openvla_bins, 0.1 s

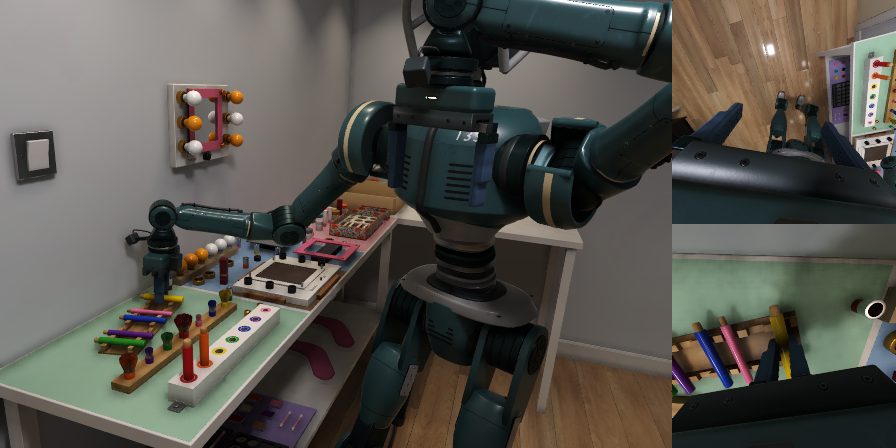R -428 178 1221, -11 96 26, 7 -26 96, 14. L 121 -46 617, -5 96 27, -70 -23 68, 110. Base. Camera 556, 5 -96 -27

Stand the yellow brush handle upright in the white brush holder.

129 115 124 130 126 135 1 128 128 128 128 128 128 255 128 128 128
